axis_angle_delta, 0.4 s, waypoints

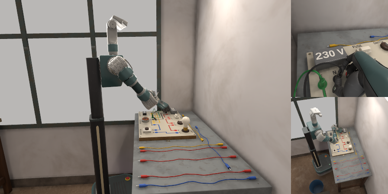R 527 150 839, 35 26 -90, 59 -80 0, 1, tips 19 35 106, 19 57 108, 7 45 63, -11 43 56, -22 42 51. Base. Camera -75 -1246 1323, 27 94 -22, 96 -28 -2

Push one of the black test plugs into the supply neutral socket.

position: 0.1 0.2 1.1; rotation: 0.86 -0.46 0.23 0.1; gripper: 0.7; thumb: 0.0 -0.4 0.1; index: 0.0 0.4 0.0; middle: 0.0 0.1 -0.1; ring: 0.0 0.0 0.0; little: 0.0 0.1 0.0
base: 0.0 0.0 0.0
